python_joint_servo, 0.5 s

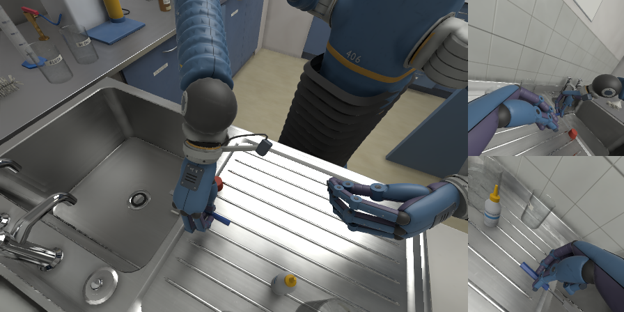R joints 120 8 -114 82 95 -46 46, 811 199 310, -12 3 -99, 85 52 -9, 7, tips 14 31 144, 23 53 141, 6 52 142, -9 35 58. L joints 95 90 -81 133 64 -25 105, 623 321 437, 31 -85 -42, -94 -34 -1, 0, tips 15 -36 144, 23 -46 142, 6 -45 142, -10 -51 137. Torso joints 224. Camera 881 359 748, -36 -47 -80, -83 55 5
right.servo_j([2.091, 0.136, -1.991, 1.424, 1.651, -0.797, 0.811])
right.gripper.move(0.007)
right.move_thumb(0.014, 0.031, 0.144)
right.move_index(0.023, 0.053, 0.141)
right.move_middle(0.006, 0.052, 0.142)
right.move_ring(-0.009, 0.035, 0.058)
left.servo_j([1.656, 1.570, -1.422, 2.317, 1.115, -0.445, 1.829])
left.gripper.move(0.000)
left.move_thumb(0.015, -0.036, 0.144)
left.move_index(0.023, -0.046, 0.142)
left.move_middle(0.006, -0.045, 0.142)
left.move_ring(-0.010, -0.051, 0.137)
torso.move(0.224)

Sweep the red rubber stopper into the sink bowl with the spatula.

right.servo_j([2.091, 0.207, -1.918, 1.588, 1.700, -0.699, 0.952])
right.gripper.move(0.000)
right.move_thumb(0.016, 0.050, 0.142)
right.move_index(0.021, 0.045, 0.138)
right.move_middle(0.005, 0.044, 0.138)
right.move_ring(-0.009, 0.034, 0.059)
left.servo_j([1.656, 1.570, -1.421, 2.316, 1.116, -0.445, 1.828])
left.move_thumb(0.015, -0.040, 0.143)
left.move_index(0.022, -0.044, 0.141)
left.move_middle(0.006, -0.044, 0.141)
